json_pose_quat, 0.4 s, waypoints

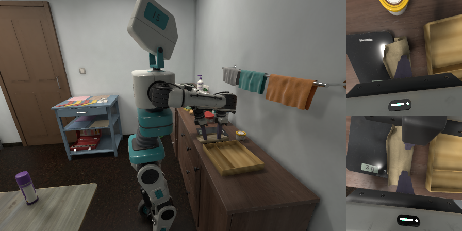R 393 12 34, 26 -3 -97, -14 -99 0, 0. L 493 -1 28, 0 1 -100, -14 -99 -1, 0. Base. Camera -86 -929 588, 24 91 -35, 97 -26 -2
{"right": {"position": [0.393, 0.012, 0.034], "rotation": [0.007, 0.989, -0.069, 0.131], "gripper": 0.000}, "left": {"position": [0.493, -0.001, 0.028], "rotation": [0.004, -0.998, 0.068, 0.001], "gripper": 0.000}, "base": [0.000, 0.000, 0.000]}

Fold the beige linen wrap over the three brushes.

{"right": {"position": [0.391, -0.001, 0.032], "rotation": [0.008, 0.989, -0.069, 0.131]}, "left": {"position": [0.491, -0.014, 0.027]}}
